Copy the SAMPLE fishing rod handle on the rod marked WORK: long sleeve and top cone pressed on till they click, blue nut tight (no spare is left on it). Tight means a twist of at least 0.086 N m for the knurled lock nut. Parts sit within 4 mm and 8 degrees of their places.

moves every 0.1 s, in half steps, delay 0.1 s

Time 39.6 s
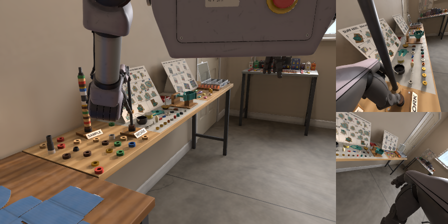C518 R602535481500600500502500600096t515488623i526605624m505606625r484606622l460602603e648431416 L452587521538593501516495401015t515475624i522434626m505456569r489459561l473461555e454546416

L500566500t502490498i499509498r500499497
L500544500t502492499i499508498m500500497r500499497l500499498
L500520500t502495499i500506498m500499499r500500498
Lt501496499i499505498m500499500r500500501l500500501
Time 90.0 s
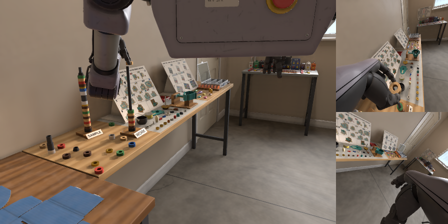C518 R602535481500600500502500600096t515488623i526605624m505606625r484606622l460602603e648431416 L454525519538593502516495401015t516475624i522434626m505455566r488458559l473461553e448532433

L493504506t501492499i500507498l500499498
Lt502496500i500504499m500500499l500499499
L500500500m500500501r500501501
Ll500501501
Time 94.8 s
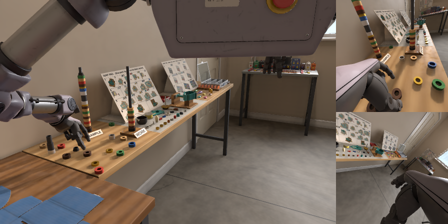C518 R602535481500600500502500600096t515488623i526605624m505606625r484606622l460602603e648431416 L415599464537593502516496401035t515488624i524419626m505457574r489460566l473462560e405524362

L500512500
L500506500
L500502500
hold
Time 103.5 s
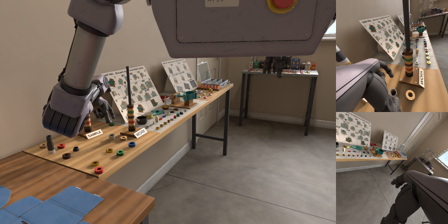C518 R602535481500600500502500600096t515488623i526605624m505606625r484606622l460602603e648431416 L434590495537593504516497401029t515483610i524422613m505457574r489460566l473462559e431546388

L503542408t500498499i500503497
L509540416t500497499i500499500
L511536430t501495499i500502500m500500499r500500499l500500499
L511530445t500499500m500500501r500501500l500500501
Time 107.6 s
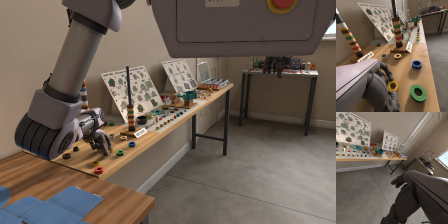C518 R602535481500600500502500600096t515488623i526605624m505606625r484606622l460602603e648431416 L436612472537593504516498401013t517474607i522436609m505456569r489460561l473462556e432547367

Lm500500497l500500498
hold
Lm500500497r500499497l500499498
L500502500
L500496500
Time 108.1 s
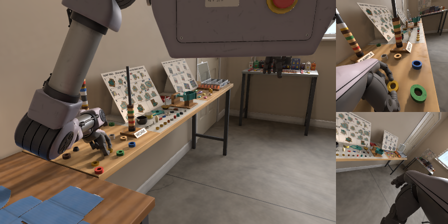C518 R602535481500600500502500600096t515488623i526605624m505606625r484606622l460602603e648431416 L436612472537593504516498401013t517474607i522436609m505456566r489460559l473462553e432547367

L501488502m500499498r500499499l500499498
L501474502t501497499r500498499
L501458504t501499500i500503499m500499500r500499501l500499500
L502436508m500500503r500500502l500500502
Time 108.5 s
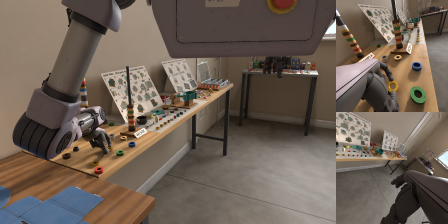C518 R602535481500600500502500600096t515488623i526605624m505606625r484606622l460602603e648431416 L436608472537593504516498401013t515474608i522436609m505455563r488458556l472461551e430546366

L506416513r500501503
L505404519m500501503l500501502
L507396523
L509396524
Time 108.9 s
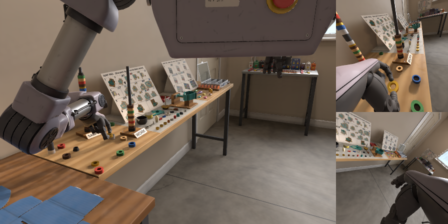C518 R602535481500600500502500600096t515488623i526605624m505606625r484606622l460602603e648431416 L437590475537593504516498401014t516475609i522436609m505456566r488458559l473461554e421541367

L510396526
L510400526
L510398528t501498499r500500501
L511398530
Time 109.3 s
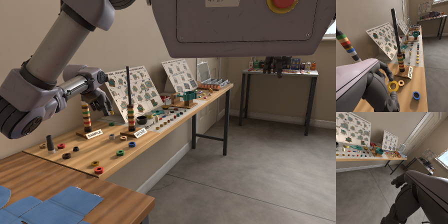C518 R602535481500600500502500600096t515488623i526605624m505606625r484606622l460602603e648431416 L439568480537593504517498401014t516475609i522436609m505456567r488458559l473461554e413534374

L512400534
L512402536
L513406540i500504499
L518408549r500500499
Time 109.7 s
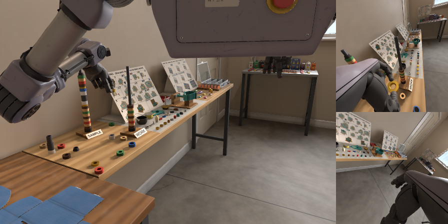C518 R602535481500600500502500600096t515488623i526605624m505606625r484606622l460602603e648431416 L442547488537593504516498401014t516475609i522436609m505456567r488458560l473461554e411531388

L521418560i500503499
L526436576m500500501r500501500
L528454584
L532474582l500500501
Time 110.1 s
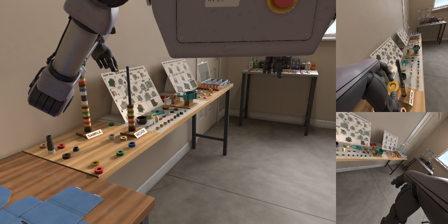C518 R602535481500600500502500600096t515488623i526605624m505606625r484606622l460602603e648431416 L447531502538592504516498401014t516475609i522436610m505456567r488459559l473461554e430537414

L528492575r500500501
L524504562m500500501
L518508549r500500501
L512508534t501499499
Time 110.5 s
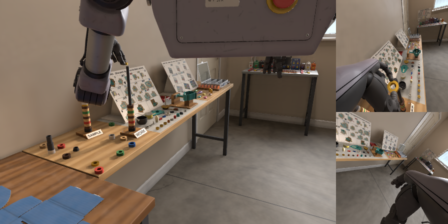C518 R602535481500600500502500600096t515488623i526605624m505606625r484606622l460602603e648431416 L453528517538592504516497401014t516475609i522436610m505456568r489459560l473461555e446535429

L506506521i500502499r500500501l500500501
Lt500499499
Lt500498499i500503499
hold
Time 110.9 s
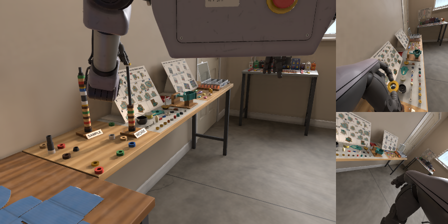C518 R602535481500600500502500600096t515488623i526605624m505606625r484606622l460602603e648431416 L454529521537593504516498401014t517475608i522435610m505456569r489459561l473461556e448534431

Lr500500499l500500499
hold
L498504501
L496508501
L496512501
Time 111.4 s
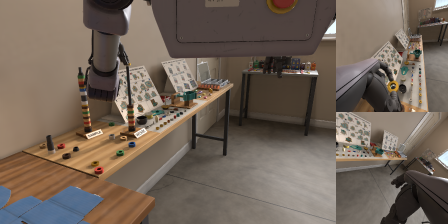C518 R602535481500600500502500600096t515488623i526605624m505606625r484606622l460602603e648431416 L454530521537593504516498401014t516474608i522435610m505456569r489459561l473461555e448535430

L498518501
L500538500
L500562500
L500586500
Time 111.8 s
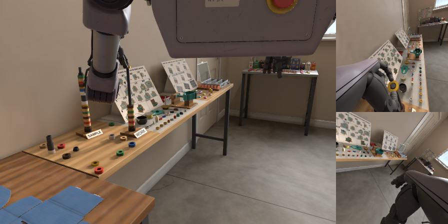C518 R602535481500600500502500600096t515488623i526605624m505606625r484606622l460602603e648431416 L453536521537593504516498401014t516474608i522435610m505456569r489459560l473461555e448538427

L500604500
L500610500
L500608500
L500602500
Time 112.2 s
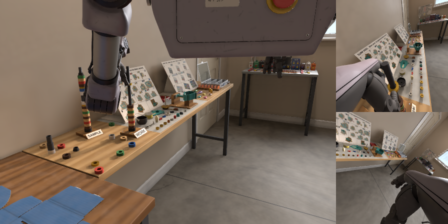C518 R602535481500600500502500600096t515488623i526605624m505606625r484606622l460602603e648431416 L453558521537593504516498401014t516474608i522435610m505456569r489459560l473461555e451544419

L500588500
L500562500i500504498m500500499
L500544500l500500499
L500520500r500499499
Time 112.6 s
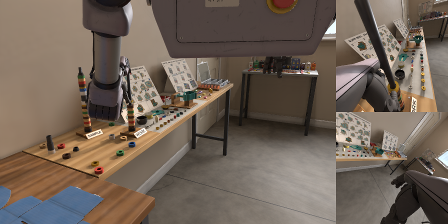C518 R602535481500600500502500600096t515488623i526605624m505606625r484606622l460602603e648431416 L453575521537593504516498401014t516474608i522436610m505456568r489459560l473461555e453546416

hold
Li500503499
Lr500500501l500500501
hold
Lt500501504i500499505r500501501
Lt500508511i501486514m500500502r500501501
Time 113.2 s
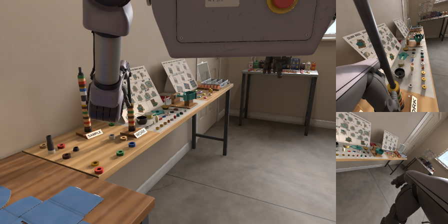C518 R602535481500600500502500600096t515488623i526605624m505606625r484606622l460602603e648431416 L453576521537593504516498401014t516475609i522435611m505456568r488458561l473461555e453546416

Lt499521516i502469516m500500504r500501503l500500501
Lt499533513i503467509m500500506r500501504l500501503
Lt499528505i502475501r500501504l500501504
Lt499518499r500500503l500501504
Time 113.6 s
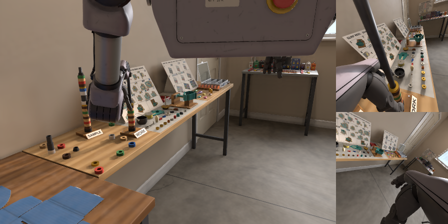C518 R602535481500600500502500600096t515488623i526605624m505606625r484606622l460602603e648431416 L453576521537593504516498401061t515505625i525400626m505456573r489460565l473462557e453546416

Ll500500502
Lt500503499
hold
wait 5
L487502499t500493501i499505501
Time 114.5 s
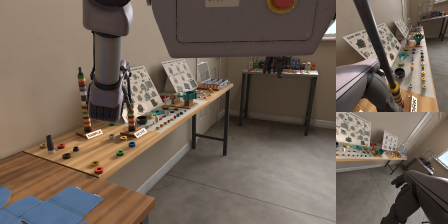C518 R602535481500600500502500600096t515488623i526605624m505606625r484606622l460602603e648431416 L453576521537593504516498401071t515512623i526395625m505456574r489460566l473462559e453546416

L474506495t500489501i499509501
L449510483t500487501i499511501
L429514470t500488500i499510500
L411512457t500489500i499510500
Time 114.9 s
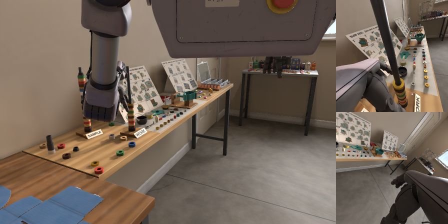C518 R602535481500600500502500600096t515488623i526605624m505606625r484606622l460602603e648431416 L446578519537593504516498401054t515500624i525406626m505456574r489460566l473462559e445545412

L406510446t500489500i499510500
L408508441t500489500i499511500
L407510437t500494500i499511500
L409508437t500497500i500504500
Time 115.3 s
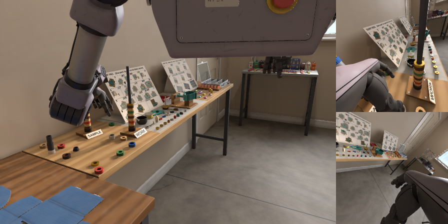C518 R602535481500600500502500600096t515488623i526605624m505606625r484606622l460602603e648431416 L426580507537593504516498401034t515487624i524419626m505456574r489460566l473462559e425540399

L407506435499504498500t500498500i500504500
L409506435499508498500
L407508435499510498500t500497500
L406508433497512497500i500505499
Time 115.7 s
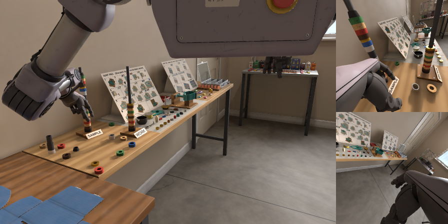C518 R602535481500600500502500600096t515488623i526605624m505606625r484606622l460602603e648431416 L406582493538592503512498401029t515485624i523424626m505456574r489460566l473462559e407528388

L409508437497512497500i500500499
L415508441499512498500i500499500
L419510442499510498500
L429510449497508497500
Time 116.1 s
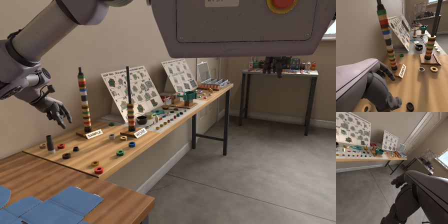C518 R602535481500600500502500600096t515488623i526605624m505606625r484606622l460602603e648431416 L387584480539592498504497400027t515483624i523425625m505456574r489460566l473462559e398516385

L445510460498508499500
L463514471
L474516480
L487516491
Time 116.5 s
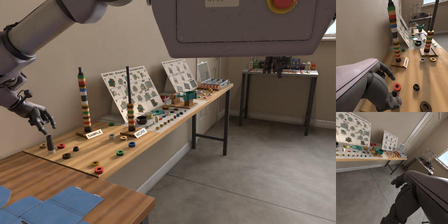C518 R602535481500600500502500600096t515488623i526605624m505606625r484606622l460602603e648431416 L376586472540592496499496400027t515483624i523424626m505456574r489460566l473462559e398514387

L498516499
L502512499
L500506500
L498504501
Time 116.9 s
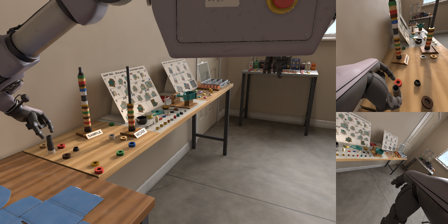C518 R602535481500600500502500600096t515488623i526605624m505606625r484606622l460602603e648431416 L375589471540591496499496400027t515483624i523424626m505456574r489460566l473462559e399516388

hold
hold
hold
L501510502t500497500i500504500
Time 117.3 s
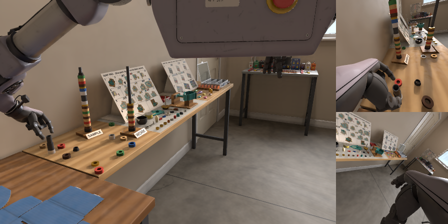C518 R602535481500600500502500600096t515488623i526605624m505606625r484606622l460602603e648431416 L375589471540592496499496400027t515483624i523424626m505456574r489460566l473462559e399516389

L501520504t499493500i499507500
L504528505t500490500i499510500
L501530504t500489500i499511500
L501524502t500490500i499506500
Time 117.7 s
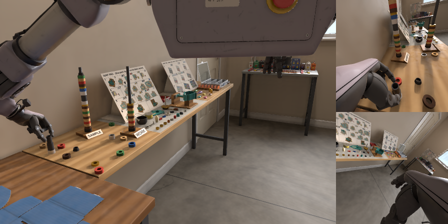C518 R602535481500600500502500600096t515488623i526605624m505606625r484606622l460602603e648431416 L375595472540591496499495400013t515473624i522434626m505456574r489460566l473462559e402520393

L500516500t500497500i500506500
Lt500497500
Lt500499499i499505498
Lt501494498i500507497m500500498r500500498l500500498
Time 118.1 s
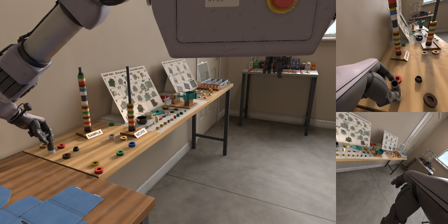C518 R602535481500600500502500600096t515488623i526605624m505606625r484606622l460602603e648431416 L375597472540591496499496400007t515470624i522438626m505456574r489460566l473462559e403521395

Lt501489497i499511496m500500497r500500497
Li499509497m500500497l500500497
L501490502i499509497m500500497r500500497
L503476503t502490497i499510497m500500497r500500497l500500498
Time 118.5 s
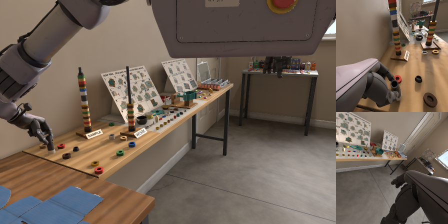C518 R602535481500600500502500600096t515488623i526605624m505606625r484606622l460602603e648431416 L375596472540592496499495400006t514468624i522439625m505456571r489460563l473462557e403520394

L508460506m500500497l500500498
L515444510m500500497r500500497l500500498
L528426519
L541412528m500500497r500499497l500499498
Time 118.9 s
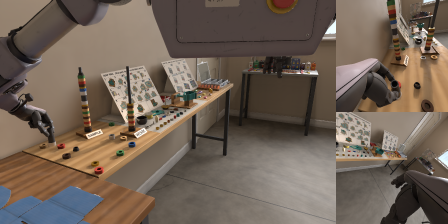C518 R602535481500600500502500600096t515488623i526605624m505606625r484606622l460602603e648431416 L379585474540592496500495400005t514468624i522439625m505456567r489460559l473462554e398514387

L554406535499502498500
L558408535m500500497r500499498l500499498
L560410537
L561412539
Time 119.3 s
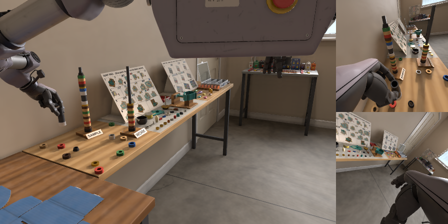C518 R602535481500600500502500600096t515488623i526605624m505606625r484606622l460602603e648431416 L391565482540592495499495400005t514468624i522439625m505456564r488458557l473461552e392503383

L562414541t503490497m500499499r500499499l500499499
L561416539
L563414540501498498500
L563414540501494498500
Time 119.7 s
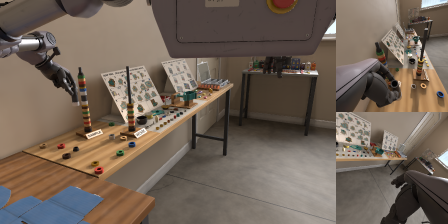C518 R602535481500600500502500600096t515488623i526605624m505606625r484606622l460602603e648431416 L404546490540591495499495400006t514468624i522439625m505455563r488457556l472460551e391500386

L564416542500494500500
L564420542500492500500
L568424543500492500500
L571428544500492500500
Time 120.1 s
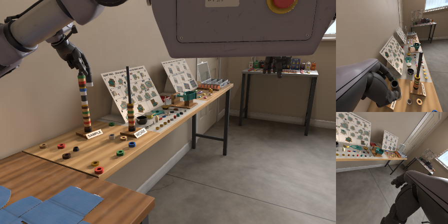C518 R602535481500600500502500600096t515488623i526605624m505606625r484606622l460602603e648431416 L418528499540592498505495400006t515468624i522439625m505455563r488457556l472460551e399511398

L576434547500492500500
L581440552500490500500
L584456555500492500500
L586468554500492500500
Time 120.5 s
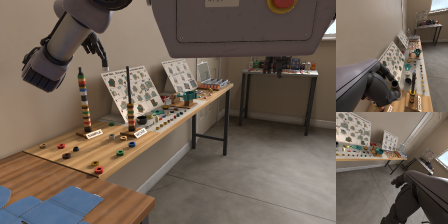C518 R602535481500600500502500600096t515488623i526605624m505606625r484606622l460602603e648431416 L435516510541591501512496401006t515468624i522439625m505455563r488457556l472460551e420523422

L578484546
L567494539498496501500
L550502529
L533504522500498500500
